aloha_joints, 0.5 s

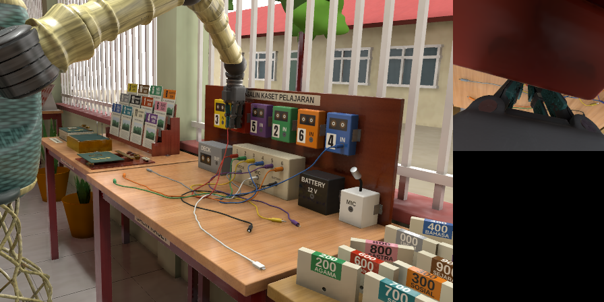R joints 120 4 23 65 -24 -60 35, 946 -95 230, 0 1 -100, -24 -97 -1, 10. Torso joints 689. Base. Camera -325 -1123 425, 76 63 -18, 64 -76 3
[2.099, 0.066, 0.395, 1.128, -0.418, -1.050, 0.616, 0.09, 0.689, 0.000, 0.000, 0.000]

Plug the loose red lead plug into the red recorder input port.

[2.096, 0.065, 0.394, 1.123, -0.417, -1.054, 0.617, 0.23, 0.689, 0.000, 0.000, 0.000]
